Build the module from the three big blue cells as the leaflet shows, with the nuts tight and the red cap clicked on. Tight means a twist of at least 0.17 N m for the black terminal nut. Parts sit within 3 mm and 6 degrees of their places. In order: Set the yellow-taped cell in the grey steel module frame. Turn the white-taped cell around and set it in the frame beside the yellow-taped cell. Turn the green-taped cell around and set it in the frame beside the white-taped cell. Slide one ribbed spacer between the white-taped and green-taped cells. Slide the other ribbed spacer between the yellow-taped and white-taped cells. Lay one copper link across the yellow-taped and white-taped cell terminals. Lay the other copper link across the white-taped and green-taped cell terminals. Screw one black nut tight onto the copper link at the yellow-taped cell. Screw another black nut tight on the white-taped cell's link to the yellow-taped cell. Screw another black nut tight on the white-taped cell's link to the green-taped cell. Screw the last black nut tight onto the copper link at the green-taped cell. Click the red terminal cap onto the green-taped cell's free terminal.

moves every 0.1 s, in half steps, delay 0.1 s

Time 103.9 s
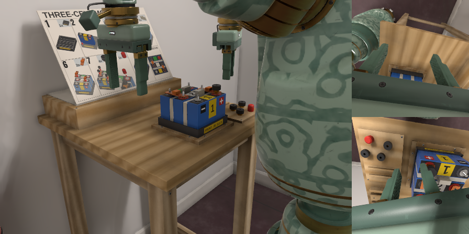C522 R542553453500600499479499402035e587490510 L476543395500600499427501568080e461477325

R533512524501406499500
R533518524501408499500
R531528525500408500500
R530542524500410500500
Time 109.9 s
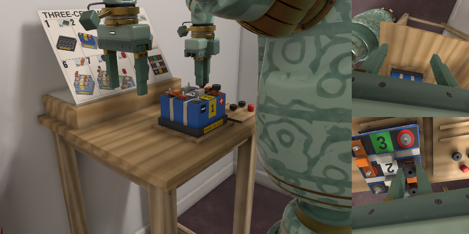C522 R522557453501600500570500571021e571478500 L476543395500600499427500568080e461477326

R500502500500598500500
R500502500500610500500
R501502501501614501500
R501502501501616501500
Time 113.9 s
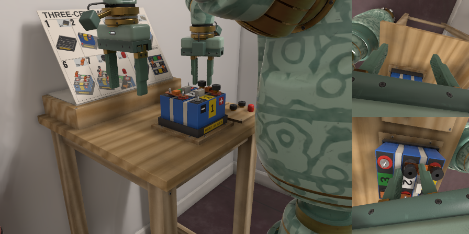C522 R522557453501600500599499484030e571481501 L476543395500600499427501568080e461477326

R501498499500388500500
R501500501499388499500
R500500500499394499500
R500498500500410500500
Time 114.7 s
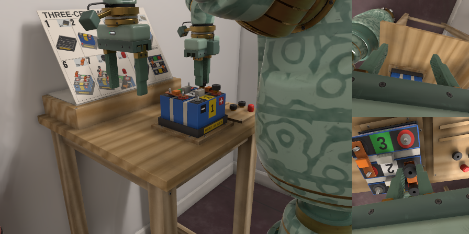C522 R522557453501600500570500571023e571477499 L476543395500600499427501568080e461477326

R500500500500600500500
R500500500500610500500
R501500501501612501500
R503500500501612501500
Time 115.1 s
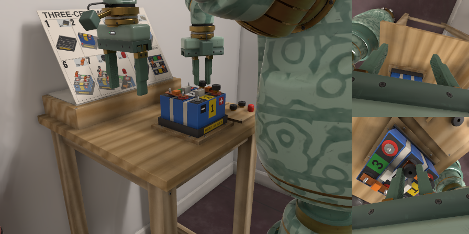C522 R521557453501600500600499502023e571480500 L476543395500600499427501568080e461477325

R503500500500614500500
R503500500500614500500e501530507
R503500500500614500500
R503500500500614500500
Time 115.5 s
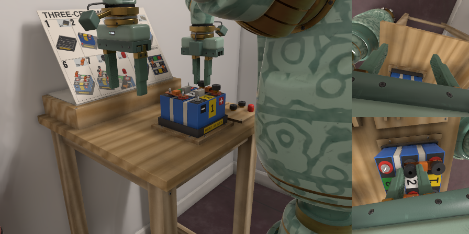C522 R521557453501600499568499427023e572485502 L476543395500600499427501568080e461477325

R501500499500614500500
R501500499501614499500
R501500499501612499500
R501500499500612500500
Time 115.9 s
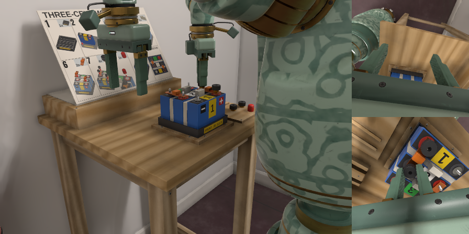C522 R521557454501600499491499400023e572490503 L476543395500600499427501568080e461477326

R501500499501612501500
R501500499500614500500
R501500499500614500500
R501500499500614500500
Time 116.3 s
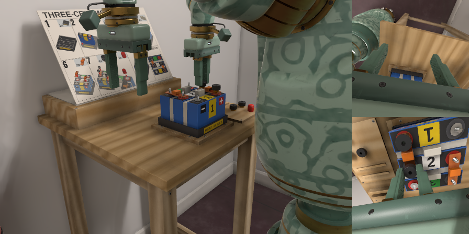C522 R522557454500600499420500440022e573495504 L476543395500600499427501568080e461477326

R501500499500612500500
R500500497500610500500
R500500497500608500500
R500498497500590500500
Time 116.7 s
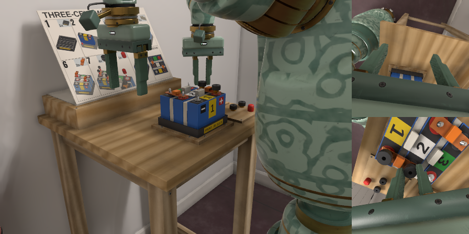C522 R522557454501600500401501516022e573501504 L476543395500600499427501568080e461477325

R500498497500568500500
R500498497500538500500
hold
hold
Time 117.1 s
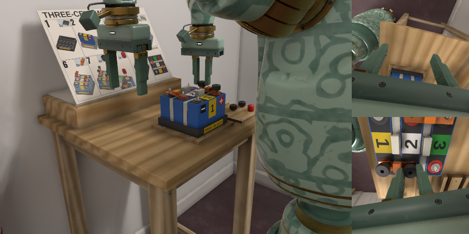C522 R522557454501600500412501547022e573504503 L476543395500600499427501568080e461477325

hold
R500498497499474501510
R500498497499444501507
R500500497500418500500
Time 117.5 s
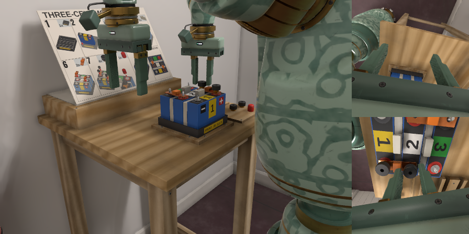C522 R522557453500600500405500530030e573503504 L476543395500600499427501568080e461477325

R500500500500402500500
R500498500500390500500
R501498501500388500500
R503498500500386500500
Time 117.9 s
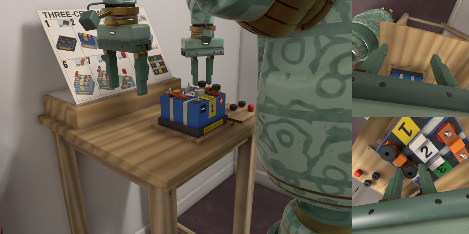C522 R522557453500600500411500455029e573496504 L476543395500600499427501568080e461477325

R501500499500386500500
R501500499500386500500
R500498500500388500500
R500498500500386500500
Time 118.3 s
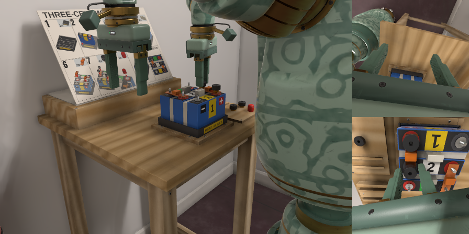C522 R522557453500600500473500404029e572490503 L476543395500600499427501568080e461477326

R500498500499386499500
R501498499500386500500
R501498499500384500500
R503500500500386500500
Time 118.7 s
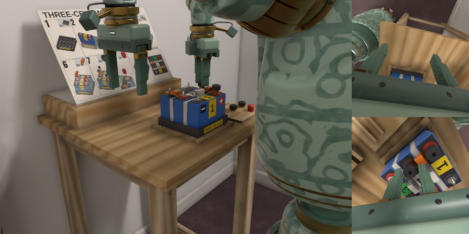C522 R522557453501600500554499416029e572485502 L476543395500600499427501568080e461477326

R501498501500386500500
R500500500499388499500
R500498500499388499500
R500500500500386500500
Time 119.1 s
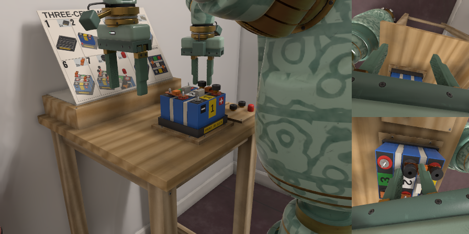C522 R522557453501600500599499483029e571481501 L476543395500600499427501568080e461477326

R500498500500386500500
R501498499500388500500
R501498499500392500500
R503500500499412499500
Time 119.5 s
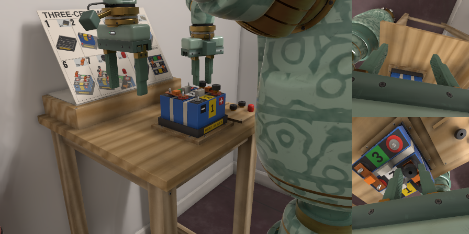C522 R522557453500600500579500561029e571477499 L476543395500600499427501568080e461477326

R501500501499438499470
R500500500500488500500
R500498500500538500500
R501498499500576500500
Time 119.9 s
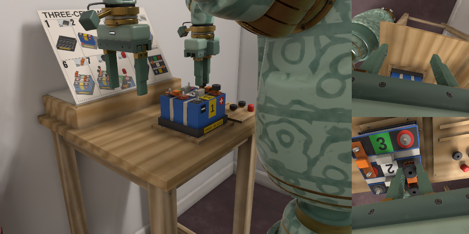C522 R522557453501600499570500571023e571477499 L476543395500600499427501568080e461477325

R501498499501598501500
R501498499501610501500
R501498499500614500500
R501498499500614500500
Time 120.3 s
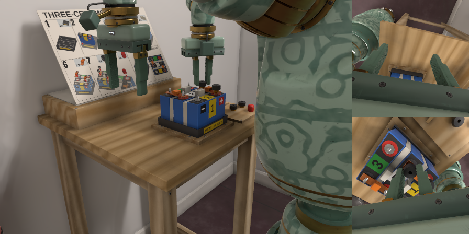C522 R522557453501600500600499502023e571480500 L476543395500600499427501568080e461477325

R501498499500614500500
R501498499500612500500
R501498499500614500500e501530507
R501498499500614500500
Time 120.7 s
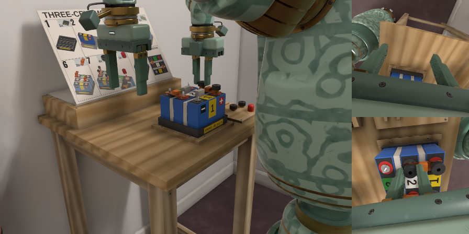C522 R522557453501600500569499427023e572484502 L476543395500600499427501568080e461477325

R501498499500614500500
R501498499500614500500
R501498499500614500500
R501498499500612500500
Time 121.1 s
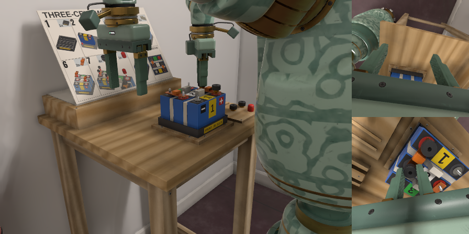C522 R522557454501600499491499400023e572490503 L476543395500600499427501568080e461477325

R501498499500614500500
R501498499500612500500
R500498497501614499500
R500498497501614499500
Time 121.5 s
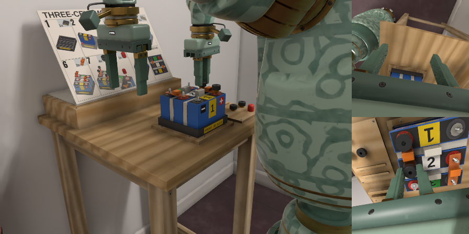C522 R522557454501600499421500439023e573495504 L476543395500600499427501568080e461477325

R500498497500614500500
R500498497500612500500
R500498497500606500500
R500498497500590500500
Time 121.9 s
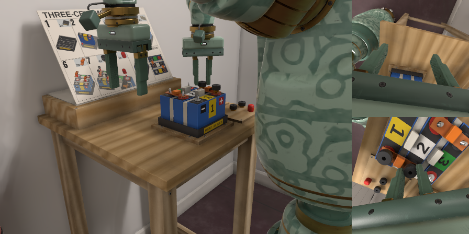C522 R522558454501600500401501517023e573501504 L476543395500600499427501568080e461477325

R500498497500564500510
R500498497500512500507
R500500497500462500500
R500500500500422500500
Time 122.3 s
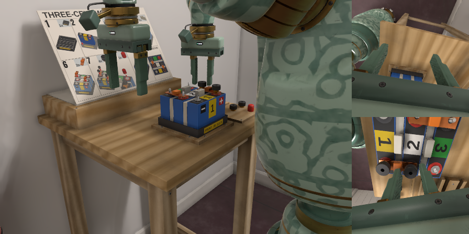C522 R522557453501600500405501530030e573502503 L476543395500600499427500568080e461477325

R503500500500400500500
R503498500500392500500
R501498499499390499500
R500498500499386499500
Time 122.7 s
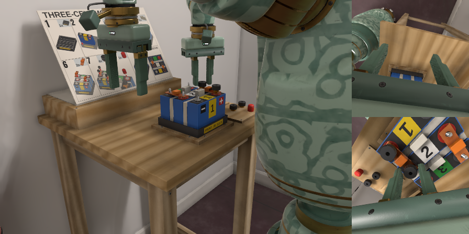C522 R522557453501600500411501455030e572496503 L476543395500600499427501568080e461477325

R500500500499386501500
R500500500499386501500
R503498500500388500500
R501498499500386500500
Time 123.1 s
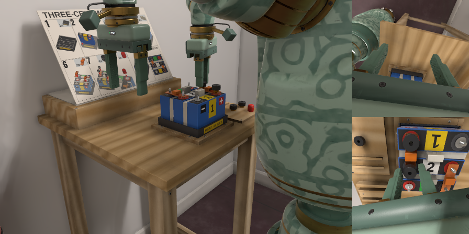C522 R522557453501600500474500403030e572490503 L476543395500600499427501568080e461477325

R501498499500386500500
R500498500500386500500
R500498500500386500500
R500500500499386499500
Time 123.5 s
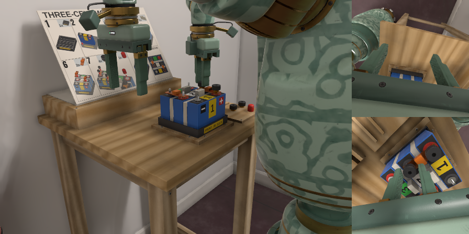C522 R522557453501600500554500416030e572485502 L476543395500600499427501568080e461477325

R501498501499386499500
R501498501500386500500
R501500499500386500500
R501500499500388500500
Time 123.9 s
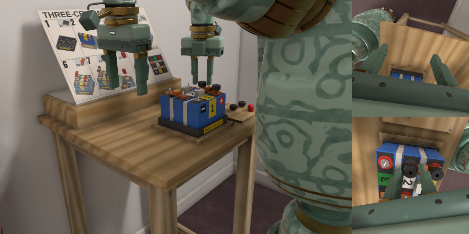C522 R522557453501600500599499484030e571480500 L476543395500600499427501568080e461477325

R500498500499388499500
R500498500499388499500
R501498499500394500500
R501500499500410500500
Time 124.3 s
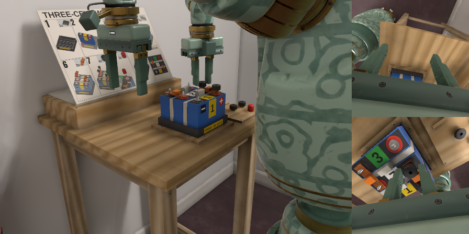C522 R522557453501600500580499561030e571477499 L476543395500600499427501568080e461477325

R500498500500430500500
R500500500500462500500
hold
R503500500
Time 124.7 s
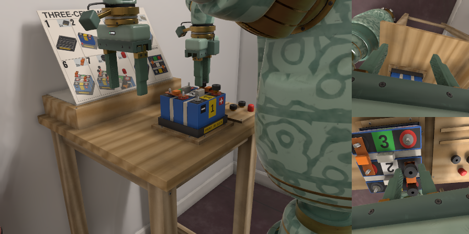C522 R521557453501600500556500583030e571476499 L476543395500600499427501568080e461477325

hold
hold
hold
R500498500500526500470
R500498500500554500500
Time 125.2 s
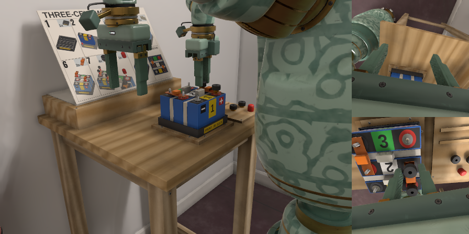C522 R522557453501600500562500579028e571476499 L476543395500600499427501568080e461477325

R501500499500578500500
R501500499500598500500
R501500499500610500500
R501500499500614500500
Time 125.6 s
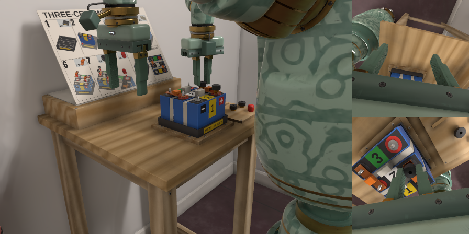C522 R522557453501600500597499523021e571479500 L476543395500600499427501568080e461477325

R501500499501614501500
R501500499501612501500
R501500499500614500500
R501500499500614500500
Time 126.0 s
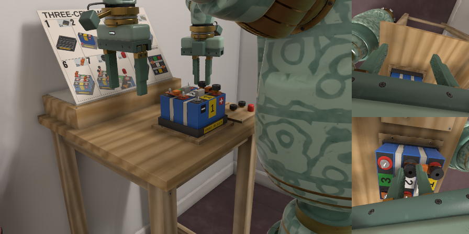C522 R522557453501600500582499443021e572482501 L476543395500600499427501568080e461477325

R501500499500612500500
R501500499501614501500
R501500499501614501500e504528507
R501500499500614500500
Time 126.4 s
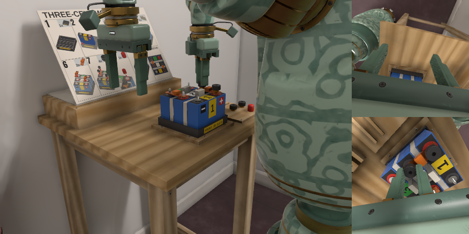C522 R522557454501600500513500401021e572487502 L476543395500600499427501568080e461477325

R501500499500614500500
R501500499500614500500
R500500497500614500500
R500500497500612500500
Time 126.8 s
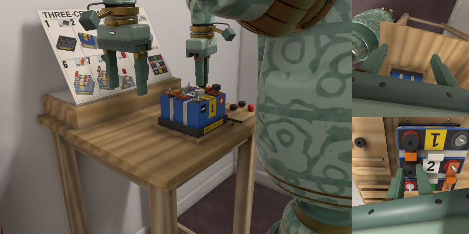C522 R522557454501600499435500424021e573493503 L476543395500600499427501568080e461476326

R500500497500614500500
R500500497500614500500
R500500497500612500500
R500500497500606500500
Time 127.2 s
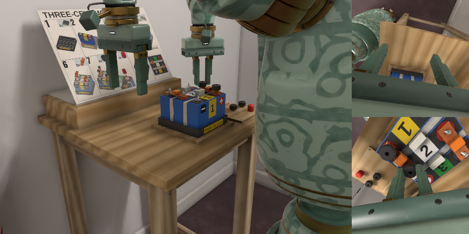C522 R522557454500600500400500498021e573499504 L476543395500600499427501568080e461476326

R500500497500588500500
R500498497500562500510
R500498497500512500509
R500500497500462500500
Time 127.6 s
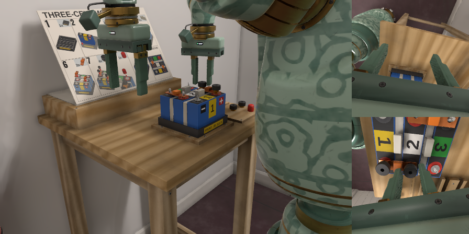C522 R522557453501600500408501540031e573502503 L476543395500600499427500568080e461476325

R500500500500422500500
R500500500500400500500
R500498500499392499500
R501498499499388499500
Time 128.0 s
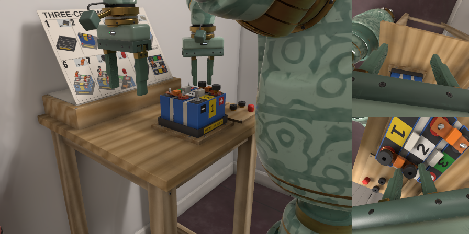C522 R522557453501600500403501474030e572497503 L476543395500600499427501568080e461476326

R503498500500386500500
R501498501500386500500
R500500500500388500500
R501500499499388501500
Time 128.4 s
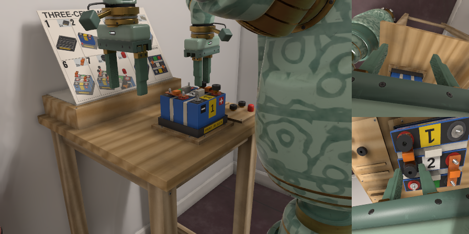C522 R522557453501600500454500411030e572491503 L476543395500600499427501568080e461476326

R501498499499384501500
R500498500500384500500
R500500500500386500500
R500498500500388500500
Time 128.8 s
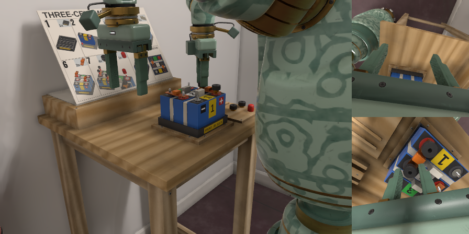C522 R522557453500600500536499407030e572485502 L476543395500600499427501568080e461476326

R503498500500386500500
R503498500499386499500
R500498500499386499500
R500500500500388500500
